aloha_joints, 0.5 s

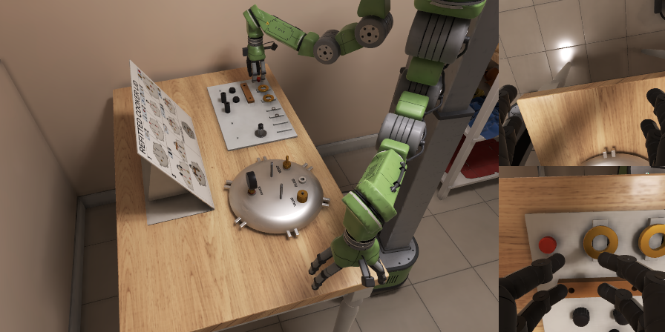R joints 38 -14 56 64 131 135 -4, 398 -441 840, 0 1 -100, -10 99 1, 33, tips 18 -24 146, 18 24 147, -18 25 147, -18 -24 146. L joints 52 -7 77 40 124 143 -113, 356 552 938, 0 -1 -100, 100 -8 0, 126, tips 18 74 147, 18 -74 147, -18 -74 147, -18 74 147. Torso joints 723. Base. Camera 613 937 1730, -8 -69 -72, -99 15 -3
[0.913, -0.120, 1.346, 0.697, 2.163, 2.497, -1.978, 1.00, 0.018, 0.074, 0.147, 0.018, -0.074, 0.147, -0.018, -0.074, 0.147, -0.018, 0.074, 0.147, 0.665, -0.245, 0.973, 1.115, 2.280, 2.350, -0.070, 0.26, 0.018, -0.024, 0.146, 0.018, 0.024, 0.147, -0.018, 0.025, 0.147, -0.018, -0.024, 0.146, 0.723, 0.000, 0.000, 0.000]

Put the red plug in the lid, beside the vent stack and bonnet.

[0.913, -0.121, 1.347, 0.697, 2.163, 2.497, -1.978, 1.00, 0.018, 0.074, 0.147, 0.018, -0.074, 0.147, -0.018, -0.074, 0.147, -0.018, 0.074, 0.147, 0.744, -0.114, 0.860, 1.035, 2.353, 2.228, -0.071, 0.26, 0.019, -0.024, 0.146, 0.018, 0.024, 0.147, -0.018, 0.025, 0.146, -0.018, -0.024, 0.146, 0.723, 0.000, 0.000, 0.000]
